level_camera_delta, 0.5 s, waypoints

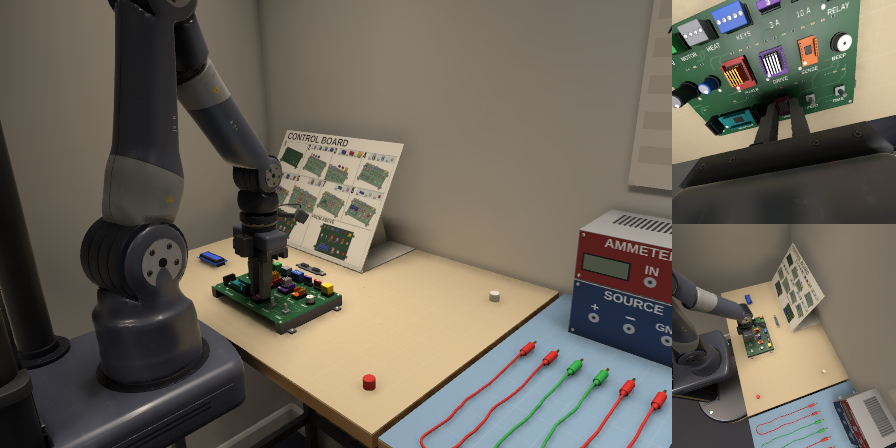R -162 421 881, -6 100 -6, 69 0 -72, 19. Base. Camera 1315, -1 32 95, 100 4 0

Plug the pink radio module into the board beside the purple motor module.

R500501500500500500516 B500500500
